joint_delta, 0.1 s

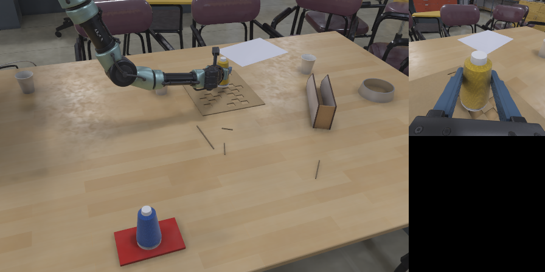R joints 27 17 -36 65 85 -50 92, 585 181 105, 52 79 -31, 83 -55 -1, 46. Torso joints 672. Camera 60 -1050 784, 28 75 -60, 94 -33 3

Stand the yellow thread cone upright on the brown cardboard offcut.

R494500501489507504489491
